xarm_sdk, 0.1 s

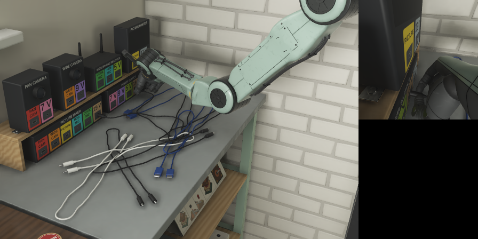R 766 -332 19, 52 -6 -86, -12 -99 -1, 0, tips 19 43 129, 25 66 132, 8 54 76, -14 52 67. Base. Camera -47 1004 707, 39 -80 -46, -90 -45 2
arm.set_servo_cartesian([765.6, -331.8, 18.5, -179.6, -31.2, -6.8])
arm.set_gripper_position(0)
arm.move_thumb(19.2, 42.7, 128.6)
arm.move_index(24.5, 65.9, 131.9)
arm.move_middle(8.4, 54.3, 75.7)
arm.move_ring(-13.7, 51.5, 67.4)
base.move(0.0, 0.0, 0.0)

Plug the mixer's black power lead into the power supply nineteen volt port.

arm.set_servo_cartesian([764.9, -333.0, 17.4, -179.6, -31.3, -7.0])
arm.move_thumb(27.0, 70.8, 110.9)
arm.move_index(31.6, 38.8, 110.4)
arm.move_middle(8.4, 54.5, 76.4)
arm.move_ring(-13.7, 51.7, 68.1)
base.move(0.4, 0.0, 0.0)
